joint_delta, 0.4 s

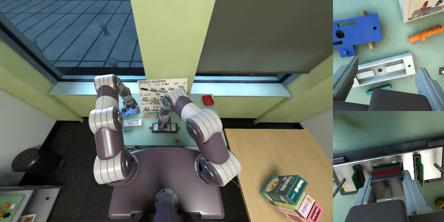R joints -31 53 37 72 0 18 31, 404 18 58, -1 0 -100, 0 -100 0, 43. L joints 11 60 12 78 0 30 -35, 517 281 123, 0 0 -100, -39 -92 1, 94. Torso joints 829. Base. Head 0 58. Camera 13 2 911, 53 0 -85, 0 -100 0

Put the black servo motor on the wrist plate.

R501509499493501498498490 L500500500500500500500501 B500500500
